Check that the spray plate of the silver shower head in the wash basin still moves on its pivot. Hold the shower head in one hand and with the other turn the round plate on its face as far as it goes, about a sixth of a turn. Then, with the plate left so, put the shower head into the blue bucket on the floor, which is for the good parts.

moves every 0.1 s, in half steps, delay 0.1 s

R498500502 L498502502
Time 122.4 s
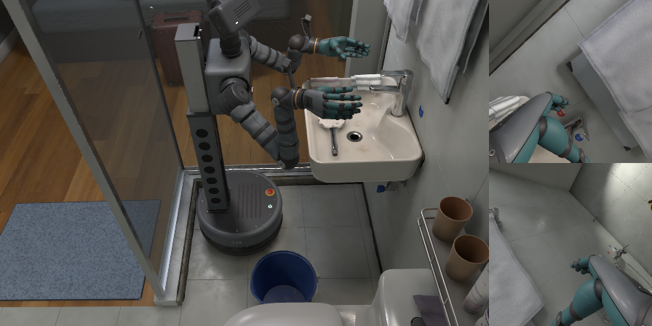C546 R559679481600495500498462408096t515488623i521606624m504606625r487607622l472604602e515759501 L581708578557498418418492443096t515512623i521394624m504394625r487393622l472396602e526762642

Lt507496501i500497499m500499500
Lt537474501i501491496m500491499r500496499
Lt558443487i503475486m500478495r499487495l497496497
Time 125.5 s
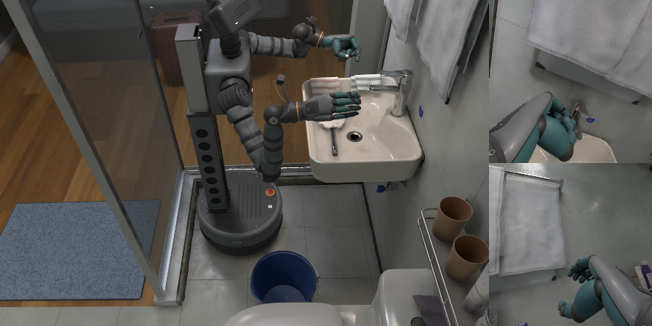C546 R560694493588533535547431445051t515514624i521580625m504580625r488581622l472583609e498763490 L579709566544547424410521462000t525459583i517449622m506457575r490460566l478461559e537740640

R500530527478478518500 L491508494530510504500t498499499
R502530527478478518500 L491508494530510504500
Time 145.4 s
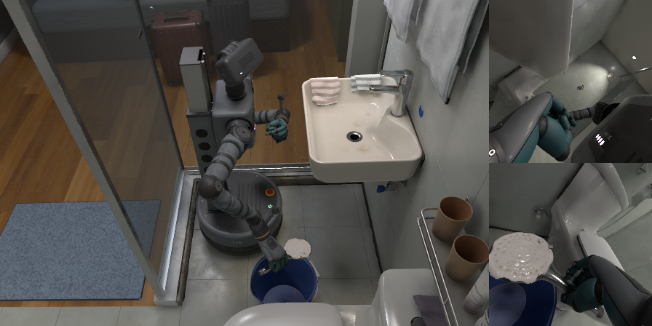C546 R502861457497599488569493428015t515529626i525563623m503556629r489558622l481541596e449759472 L499792567424484437435523572000t521456581i517450624m506457575r490460566l478461559e466833643

R500538502e498538502 L500540502e502540500
R500540502e498538502 L500540502e502540500
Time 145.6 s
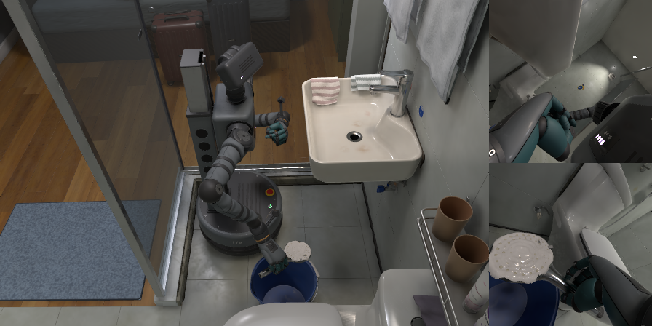C546 R502865456497599487569493428015t515529626i525563623m503556629r489558622l481541596e449763472 L499797567424484437435523572000t521456581i517450624m506457575r490460566l478461559e466837643

R500540500e498538502 L500542502e500540500
R500538500e498538502 L500542500e500540500
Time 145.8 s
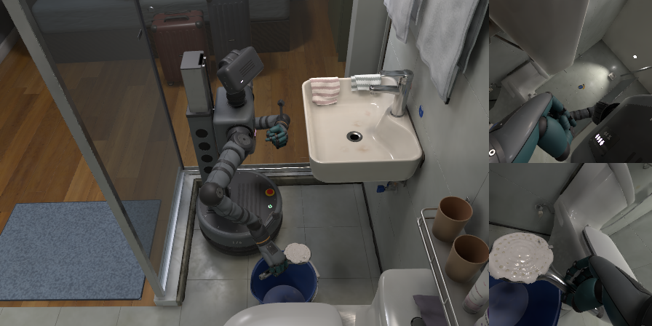C546 R502868457497599487569493428015t515529626i525563623m503556629r489558622l481541596e449767472 L499800568424484437435523572000t521456581i517450624m506457575r490460566l478461559e466841643

R500534502e493534503 L500536500e504540501
R500526502e491528504 L500526502e506538501
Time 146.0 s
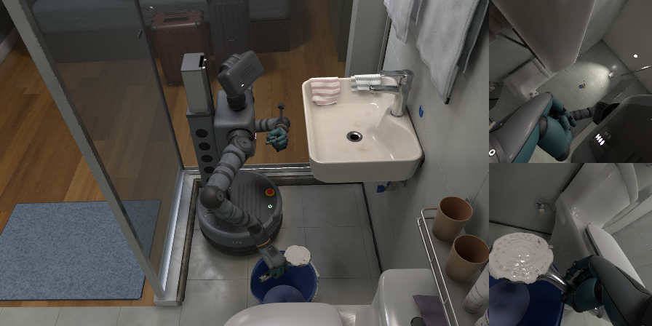C546 R502874456497599487569493428015t515529626i525563623m503556629r489558622l481541596e449772472 L499805567424484437435523572000t521456581i517450624m506457575r490460566l478461559e466846643

R500516500e493518505 L500518502e504526501
Le502510500
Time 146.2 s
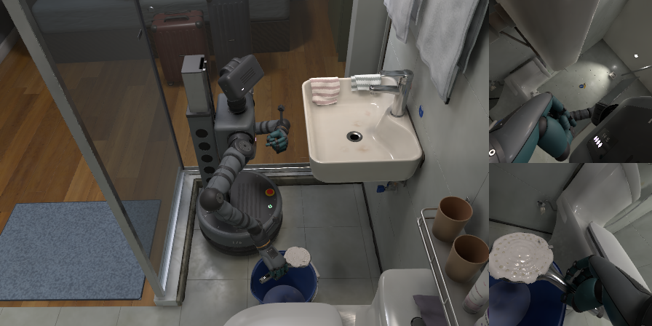C546 R502876456497599487569493428015t515529626i525563623m503556629r489558622l481541596e449775472 L499808568424484437435523572000t521456581i517450624m506457575r490460566l478461559e466850643

hold
R500502502
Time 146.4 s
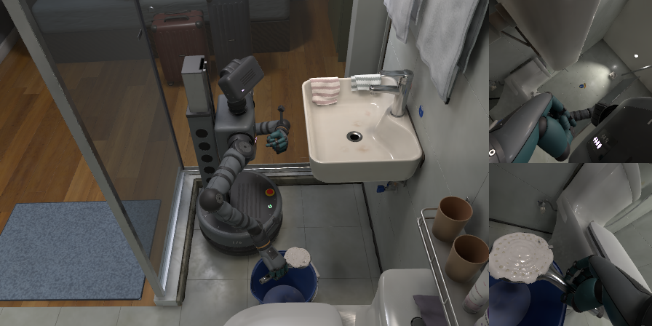C546 R502876456497599488569493428015t515529626i525563623m503556629r489558622l481541596e448776472 L499808567424484437435523572000t521456581i517450624m506457575r490460566l478461559e467851643

hold
hold
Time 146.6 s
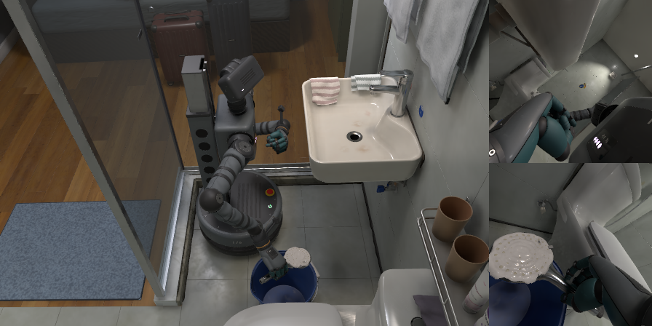C546 R502876457497599488569493428015t515529626i525563623m503556629r489558622l481541596e448776472 L499808567424484437435523572000t521456581i517450624m506457575r490460566l478461559e467851643

R500510500501502504500
R500520500504504511500
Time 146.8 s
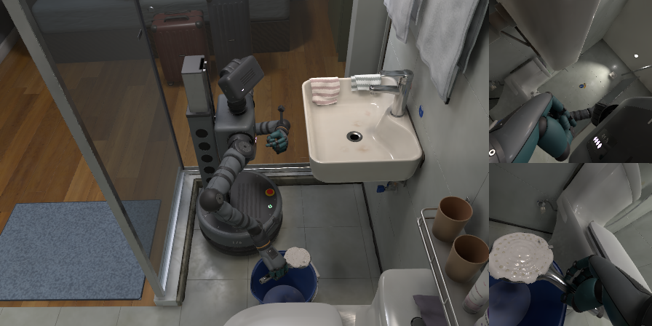C546 R502877456497599488569493428015t515529626i525563623m503556629r489558622l481541596e448776472 L499808567424484437435523572000t521456581i517450624m506457575r490460566l478461559e467851643

R500534500504506519500
R500546500504510528500
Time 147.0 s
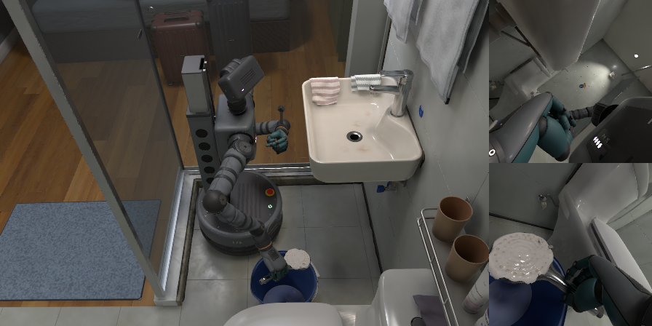C546 R501879456491599489568498427015t515529626i525563623m503556629r489558622l481541596e451777471 L499808567424484437435523572000t521456581i517450624m506457575r490460566l478461559e467851643

R500554500506510532500
R498558502507510534500
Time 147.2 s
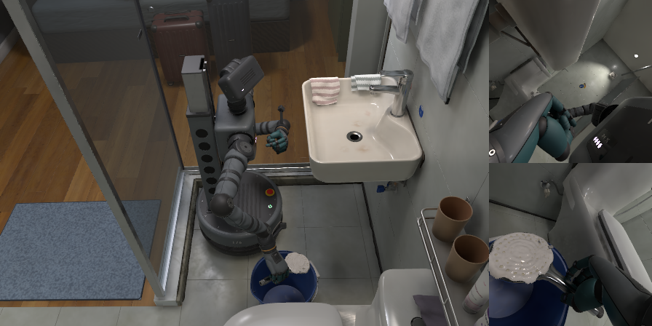C546 R501885456479597492565508424015t515529626i525563623m503556629r489558622l481541596e457780469 L499808567424484437435523572000t521456581i517450624m506457575r490460566l478461559e467851643

R498560502507512534500
R500560502505512534500
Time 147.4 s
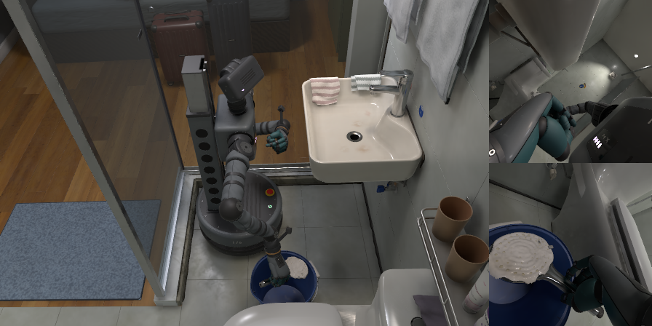C546 R500891457466594496560518422015t515529626i525563623m503556629r489558622l481541596e464784468 L499808567424484437435523572000t521456581i517450624m506457575r490460566l478461559e467851643

R500562502506510530500
R500566502505508526500
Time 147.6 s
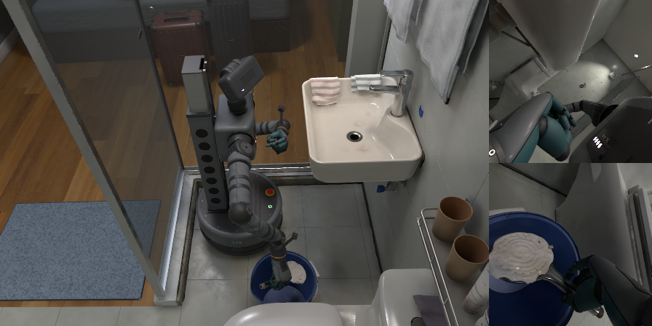C546 R500898457454589499554527420015t515529626i525563623m503556629r489558622l481541596e472790467 L499808567424484437435523572000t521456581i517450624m506457575r490460566l478461559e467851643

R500574500503504517500
R500582500501502506500
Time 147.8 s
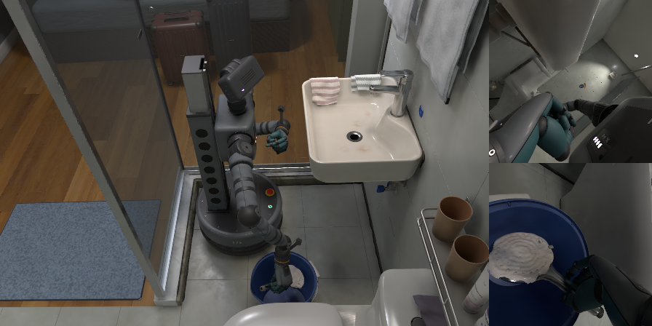C546 R499903457448585502550533419015t515529626i525563623m503556629r489558622l481541596e479796468 L499808567424484437435523572000t521456581i517450624m506457575r490460566l478461559e467851643

R500584500
R500580500
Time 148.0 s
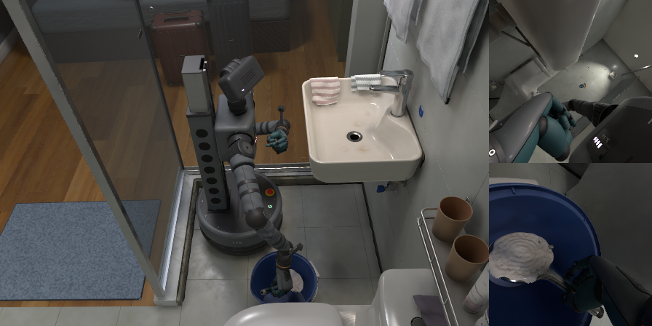C546 R499912457445583503548535419015t515530626i525563623m503556629r489558622l481541596e485803471 L499808567424484437435523572000t521456581i517450624m506457575r490460566l478461559e467851643

R500570500
R500558500e526548530
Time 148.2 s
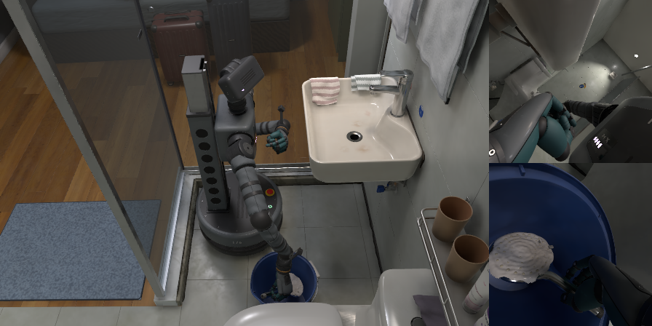C546 R499921457445583503547535419015t515530626i525563623m503556629r489558622l481541596e489810474 L499808567424484437435523572000t521456581i517450624m506457575r490460566l478461559e467851643

R502540500e520534523 L498502502
R504524499
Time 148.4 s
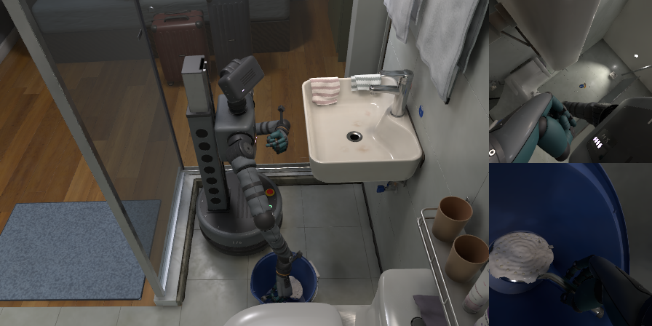C546 R499929457445583503548535419015t515530626i525563623m503556629r489558622l481541596e492816478 L499808567424484437435523572000t521456581i517450624m506457575r490460566l478461559e467851643

hold
R500502500
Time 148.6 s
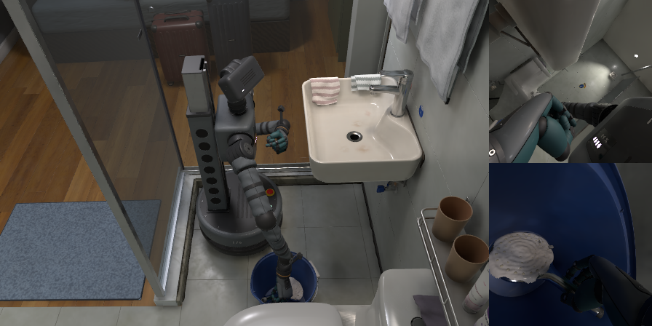C546 R499931457445583503548534419015t515530626i525563623m503556629r489558622l481541596e493819480 L499808567424484437435523572000t521456581i517450624m506457575r490460566l478461559e467851643

hold
hold
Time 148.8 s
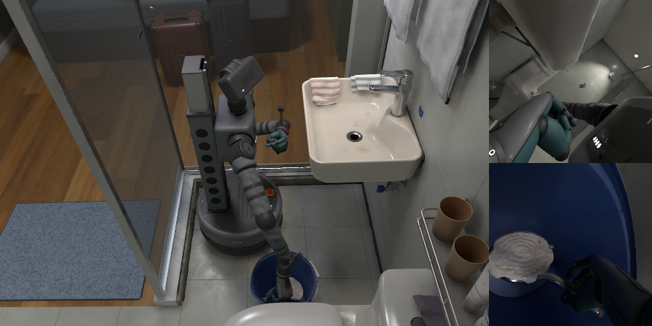C546 R499931457445583503548534419015t515530626i525563623m503556629r489558622l481541596e493819480 L499808568424484437435523572000t521456581i517450624m506457575r490460566l478461559e467851643

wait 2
R502502498
hold
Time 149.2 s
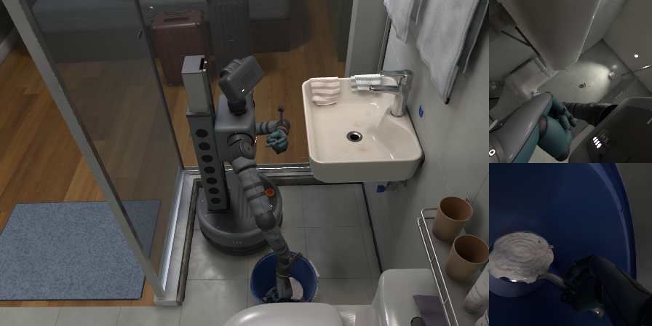C546 R499931457445583503548534419015t515530626i525563623m503556629r489558622l481541596e493819480 L499808568424484437435523572000t521456581i517450624m506457575r490460566l478461559e467851643

hold
hold
Rt498519496i496487496m501494496r499488494l496512507
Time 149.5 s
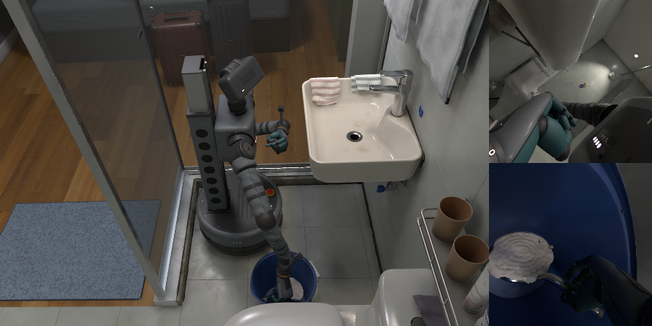C546 R500931457445583503548534419015t515530626i525563623m503556629r489558622l481541596e493819480 L499808567424484437435523572000t521456581i517450624m506457575r490460566l478461559e467851643

Rt499527493i495484493m501493495l497512507
Rt500529492l498512507
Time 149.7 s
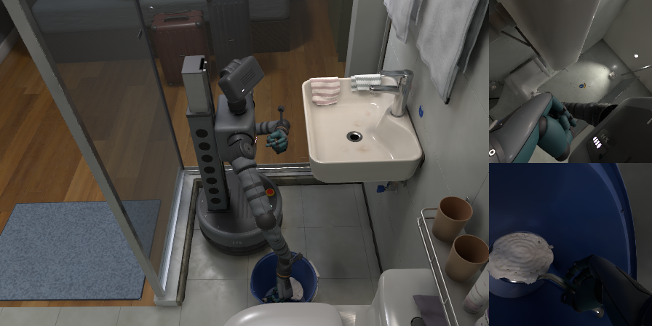C546 R500931457445583503548534419015t515529626i525563623m503556629r489558622l480542596e493819480 L499808567424484437435523572000t521456581i517450624m506457575r490460566l478461559e467851643

Rt502534489i498486495r501487493l500513506
R498500500t503539484i499486495l501513506
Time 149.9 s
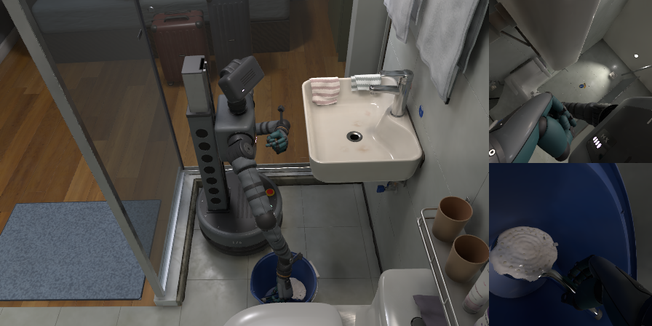C546 R500931457445583503548534419015t514530627i521563623m503557628r486558622l479545598e493819480 L499808568424484437435523572000t521456581i517450624m506457575r490460566l478461559e467851643

Rt504542480l501513506
Rt504542479i498486495r502487494l501514505
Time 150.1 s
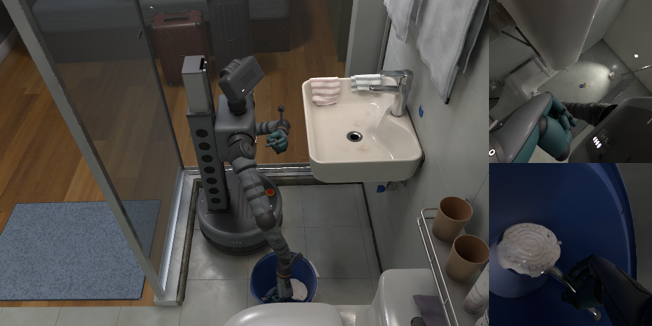C546 R499931457445583503548534419012t515533626i521564624m503557628r485558622l478549600e493819480 L499808568424484437435523572000t521456581i517450624m506457575r490460566l478461559e467851643

hold
Rt493498501m501495498l497514503
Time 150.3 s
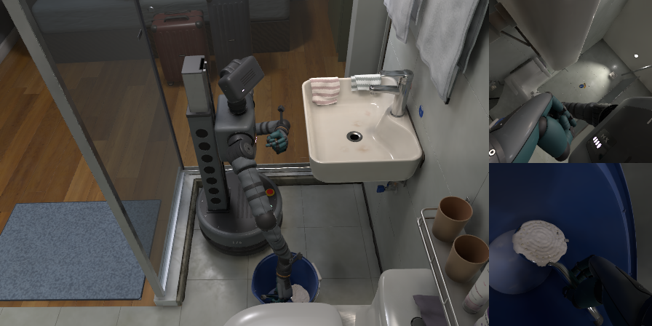C546 R499931457445583503548534419002t518543623i520565624m503554626r486556620l477556603e493819480 L499808567424484437435523572000t521456581i517450624m506457575r490460566l478461559e467851643

Rt491493503m501496498l496514503
Rt490490503r501493497l496514503
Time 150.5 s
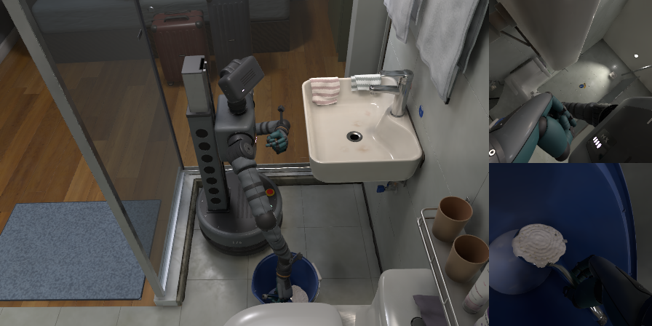C546 R499931457445583503548534419000t515541624i519561622m504551625r487550618l473562605e493819480 L499808567424484437435523572000t521456581i517450624m506457575r490460566l478461559e467851643

Rt494491502m500498498r500496498l501508502
R500502500500500500500t499499500i499497499r500498498l504503502
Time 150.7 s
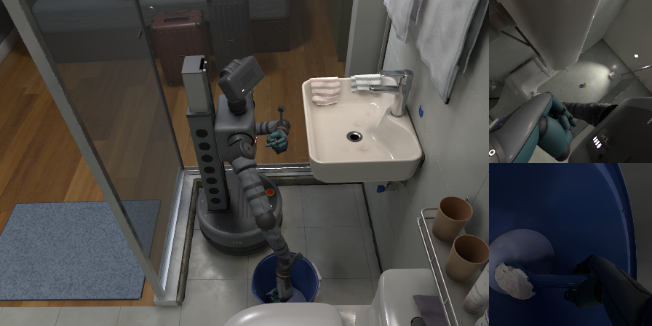C546 R499931457445583503548534419000t510536625i520551619m504550624r487547616l471569606e493819480 L499808567424484437435523572000t521456581i517450624m506457575r490460566l478461559e467851643

Rt501501500l502499500
Rt502501500i500496499l503499500
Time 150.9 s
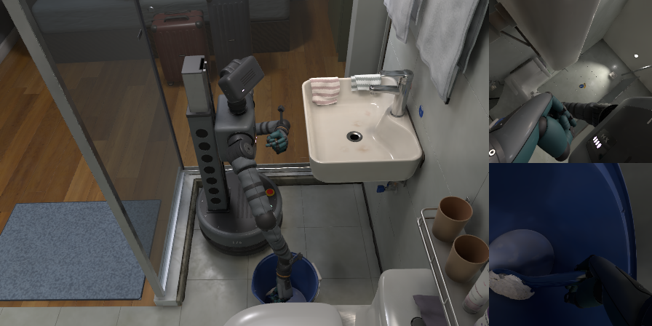C546 R500931457445583503548534419000t508534626i519549618m504549623r487544614l471573608e493819480 L499808568424484437435523572000t521456581i517450624m506457575r490460566l478461559e467851643

Rt501501499i500496498
Ri501495498l503499500
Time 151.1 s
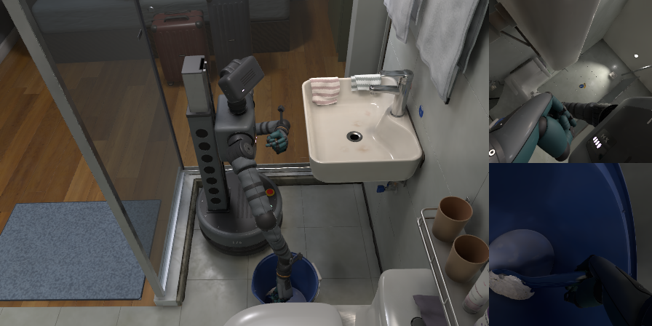C546 R500931457445583503548534419000t509534626i519548618m504548623r488544614l471572608e493819480 L499808568424484437435523572000t521456581i517450624m506457575r490460566l478461559e467851643

Rt501502499i501494497l503499500
Rt501505499
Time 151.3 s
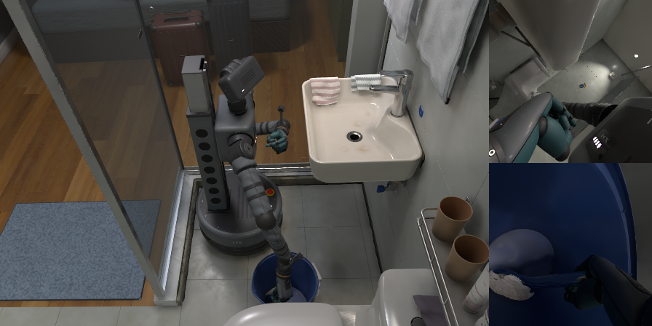C546 R499931457445583503548534419000t510535625i519544617m504548623r488544614l471572608e493819480 L499808568424484437435523572000t521456581i517450624m506457575r490460566l478461559e467851643

Ri500496498
Ri500496498
